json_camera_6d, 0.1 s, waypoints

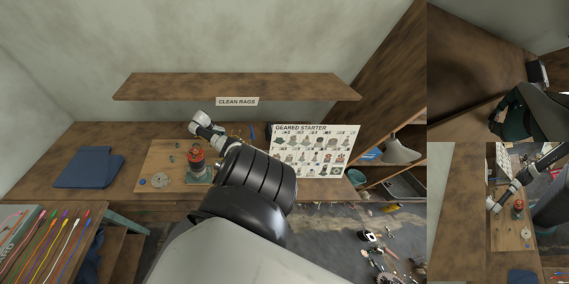R 36 -7 923, 15 86 49, 80 -39 45, 3, tips 15 35 125, 15 61 126, 7 44 68, -10 41 60, -22 40 55. Base. Head -65 49. Camera 735, 0 -65 -76
{"arm": {"position": [0.036, -0.007, 0.923], "rotation": [-0.579, -0.325, 0.748, 0.802, -0.390, 0.451], "gripper": 0.003, "thumb": [0.015, 0.035, 0.125], "index": [0.015, 0.061, 0.126], "middle": [0.007, 0.044, 0.068], "ring": [-0.010, 0.041, 0.060], "little": [-0.022, 0.040, 0.055]}, "base": [0.000, 0.000, 0.000], "head": [-1.133, 0.861]}

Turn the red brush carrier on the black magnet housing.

{"arm": {"position": [0.036, -0.008, 0.922], "rotation": [-0.581, -0.327, 0.746, 0.802, -0.388, 0.454], "gripper": 0.007, "thumb": [0.015, 0.031, 0.125], "index": [0.015, 0.064, 0.126], "middle": [0.007, 0.044, 0.068], "ring": [-0.010, 0.042, 0.060], "little": [-0.021, 0.040, 0.055]}, "base": [0.000, 0.000, 0.000], "head": [-1.130, 0.861]}
